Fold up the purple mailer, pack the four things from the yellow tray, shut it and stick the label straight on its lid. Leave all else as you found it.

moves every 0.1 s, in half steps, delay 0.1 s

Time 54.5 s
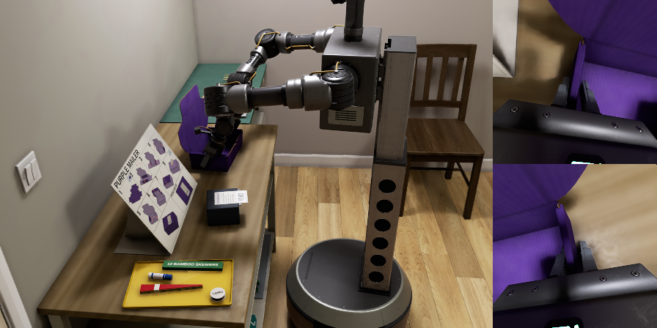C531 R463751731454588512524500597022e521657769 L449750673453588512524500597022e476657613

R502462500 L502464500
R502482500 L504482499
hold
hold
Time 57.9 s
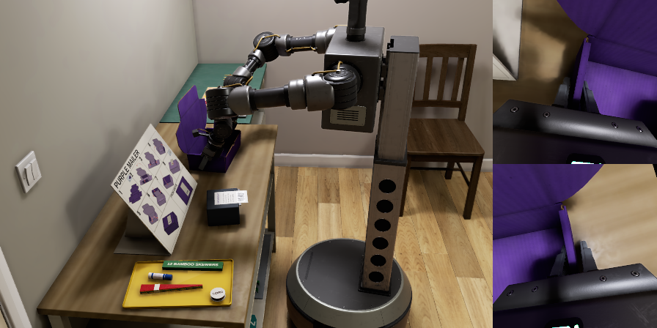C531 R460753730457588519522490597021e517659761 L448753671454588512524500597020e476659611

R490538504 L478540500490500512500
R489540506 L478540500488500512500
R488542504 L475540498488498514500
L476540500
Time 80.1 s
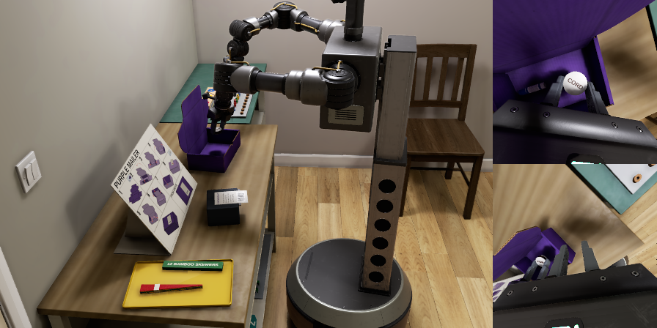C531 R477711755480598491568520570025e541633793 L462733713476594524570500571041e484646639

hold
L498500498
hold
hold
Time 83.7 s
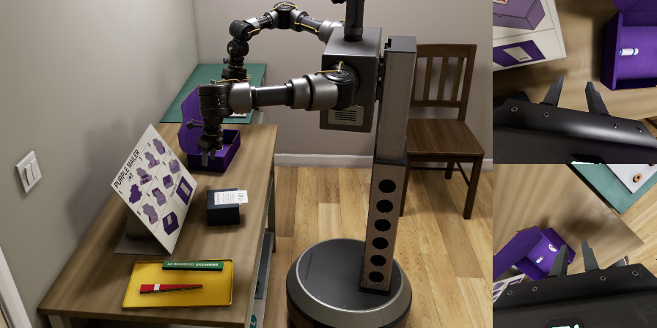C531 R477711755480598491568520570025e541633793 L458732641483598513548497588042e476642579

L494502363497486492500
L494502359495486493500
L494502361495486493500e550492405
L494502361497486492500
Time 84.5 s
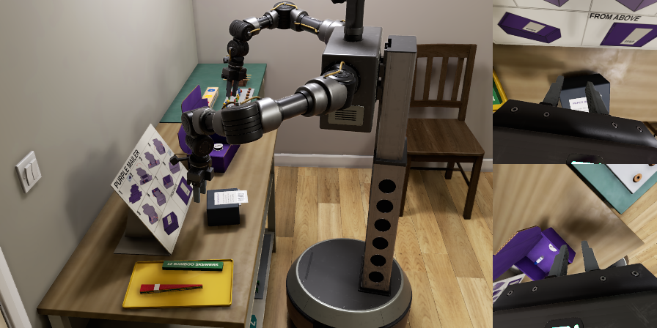C531 R477711755480598491568520570025e541633793 L455733582491599505528497596042e496642537

L494500361497484492500e546498456
L494502363497486492500e539496463
L495502365495486495500e532500473
L495502365495486495500e525502478
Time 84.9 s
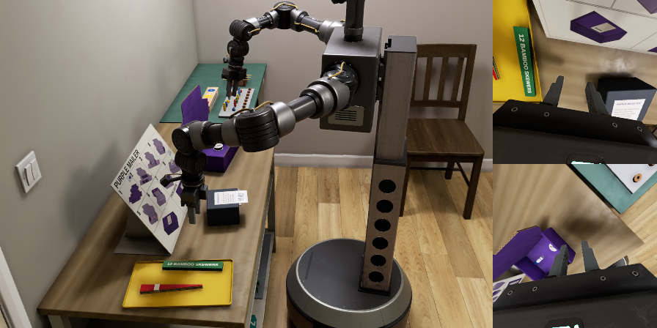C531 R477711755480598491568520570025e541633793 L454733553496600503517498598042e506642527

L495506369495486493500
L495532393497488494500
L497560430497492496500
L496562464
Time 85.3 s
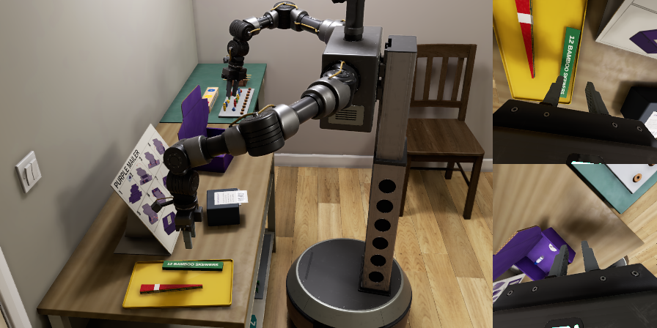C531 R477711755480598491568520570025e541633793 L453738528500600501508499600042e509644525

L498546488
L500524500
hold
hold
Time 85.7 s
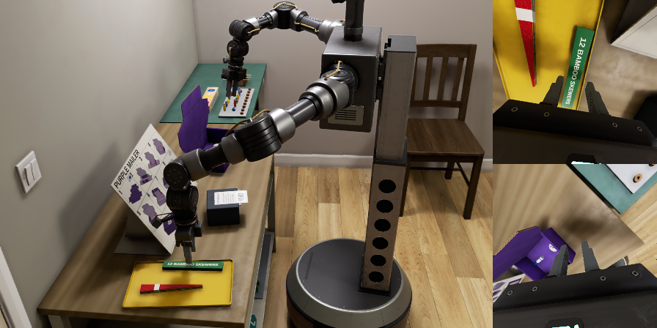C531 R477711755480598491568520570025e541633793 L453746525500600500507500600042e507648527

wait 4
L500498502
hold
L500498502
hold
hold
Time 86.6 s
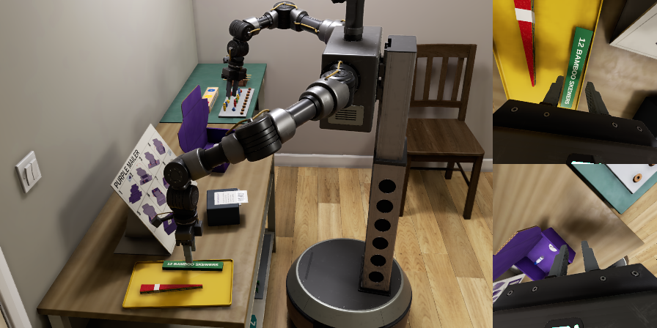C531 R477711755480598491568520570025e541633793 L453746526500600500507500600042e507648526

hold
L504508497
L505518493
L505530491500502500500
L503534491
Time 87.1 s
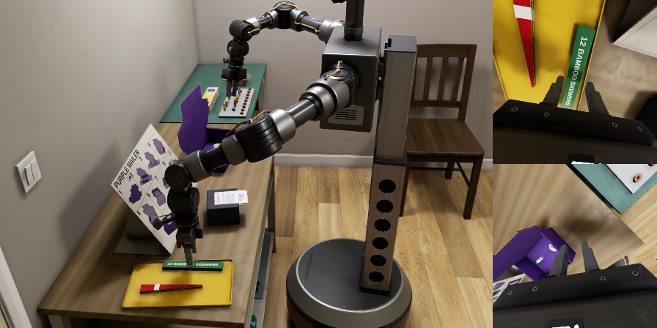C531 R477711755480598491568520570025e541633793 L453748525500600500508500600042e507649526

L501530496
L502522498
L501512492
L500504486500500500497
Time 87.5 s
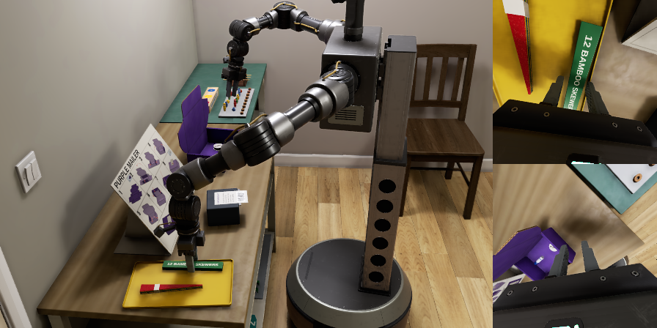C531 R477711755480598491568520570025e541633793 L454754524500600500508500600042e506652528

L498506490
L499510496
L500508500500500500497
hold
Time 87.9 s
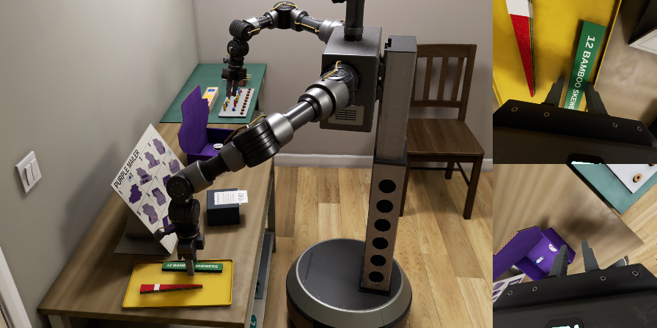C531 R477711755480598491568520570025e541633793 L453756522501600500508500600036e505653528

L500500502500500502497
hold
L500500500500500500497
hold
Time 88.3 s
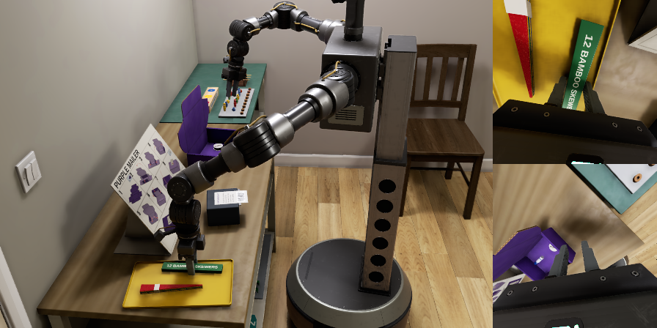C531 R477711755480598491568520570025e541633793 L453756522500600500508500600030e506653528

L500500500500500500497
hold
hold
L500496500
L500484500
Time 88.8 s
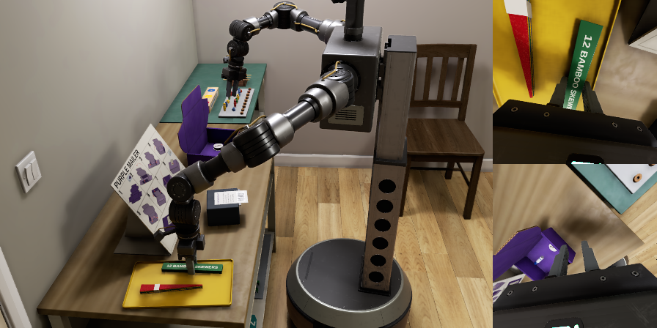C531 R477711755480598491568520570025e541633793 L453756522500600500508500600029e506653528

L500462500
L500428502
L502400512500496500500
Re500502500 L506404548500488500500e518452485
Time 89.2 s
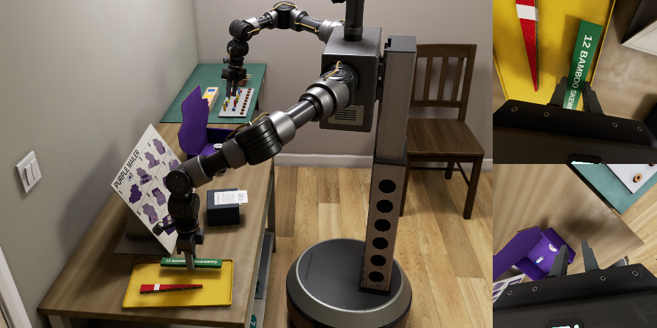C531 R477711755480598491568520570025e541633793 L453748522500600500508500600029e508649526

Re500494498 L510426588500480498500
L509458620500474498500
L509486634500470498500
L510500638500468498500
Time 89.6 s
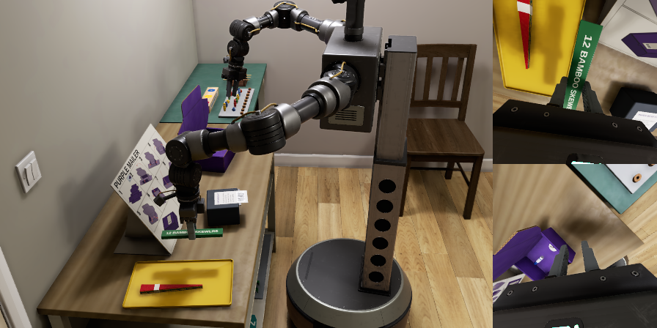C531 R477711755480598491568520570025e541632793 L455732538499600500495500600029e510642524

L512502642500468500500e456496539
L512502640502468500500e449496551
L512500642502468500500e444494557
L512500638502468500500e439486575
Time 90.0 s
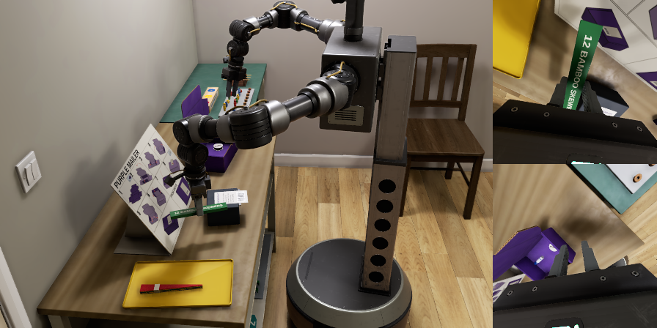C531 R477711755480598491568520570025e541632793 L457732568500600500473500596029e501642532

L512500638500468500500e438486581
L512502638500466498500e439498587
L512502638502466498500e443500598
L510500640502468500500e446490608
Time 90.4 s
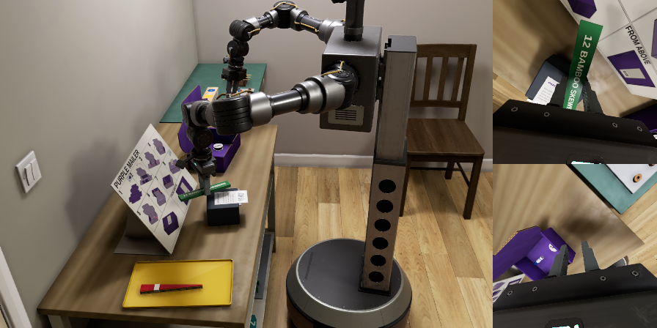C531 R477711755480598491568520570025e541632793 L460733597500600499451501587029e488640549

L510498638500468500500e452490617
L512498636500468500500e460498618
L512500638502468500500e469504620
L512500638502468500500e477496625
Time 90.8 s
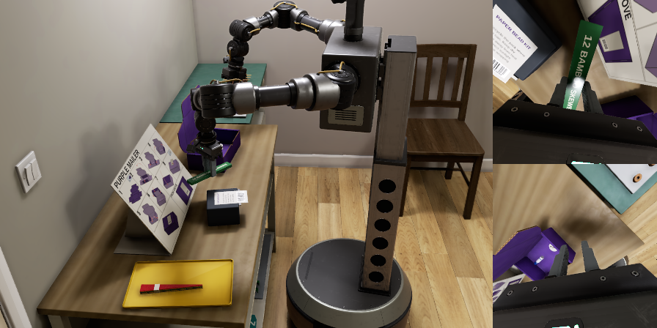C531 R477711755480598491568520570025e541632793 L462733626500600499432501573029e478639573

L512500640500468500500e485494636
L510500638500468500500e495502632
L510498638500468502500e505510631
L512500640500468502500e513514630
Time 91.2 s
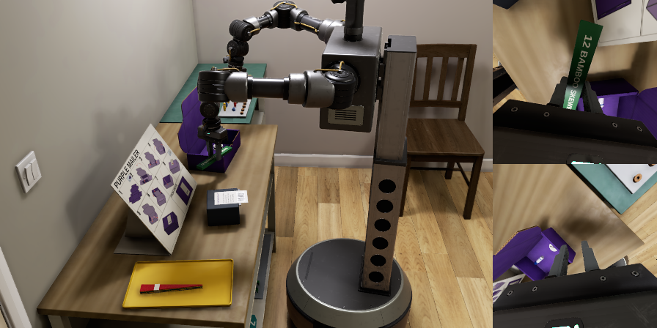C531 R477711755480598491568520570025e541632793 L464733655501600500417501556029e475638601

L513500636502468500500e525498632
L510500628502470500500e534498626
L508498616500472502500e539508615
L508500586500480502500e536512587
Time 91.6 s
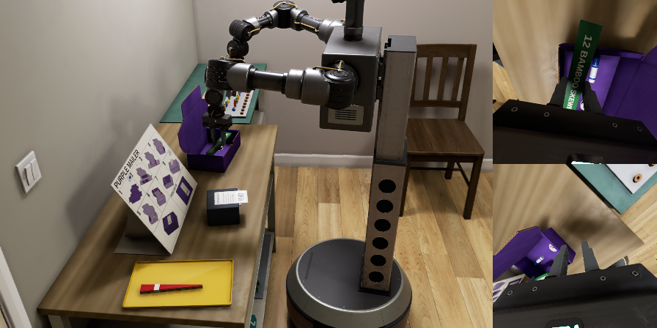C531 R477711755480598491568520570025e541632793 L467733684501600500406501535029e480639629

L505500554500488500500e525510557
L502500524e512508526
Le503504506
L500500498502500502500
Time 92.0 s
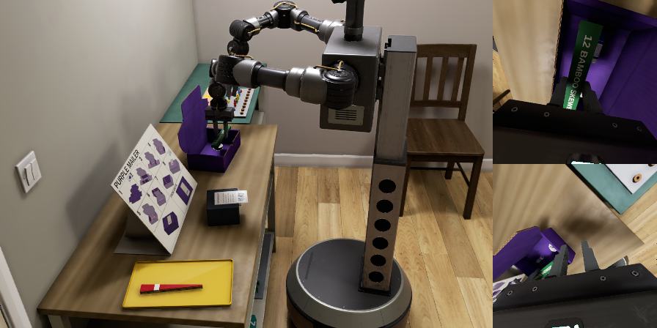C531 R477711755480598491568520570025e541632793 L468733697501600499403501525029e486642643

L500500498
hold
hold
hold
hold
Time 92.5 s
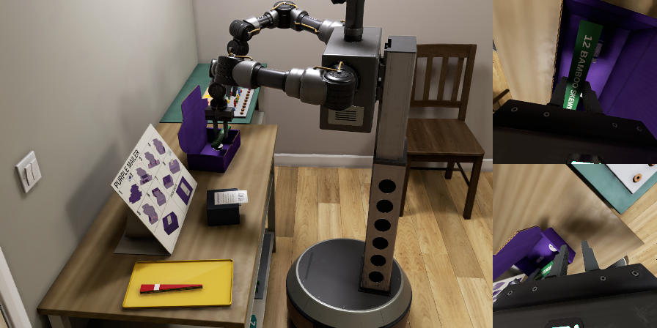C531 R477711755480598491568520570025e541632793 L468733697500600500403500525029e485642642

L500500498
hold
hold
L500500500
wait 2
L500514500
L500534500
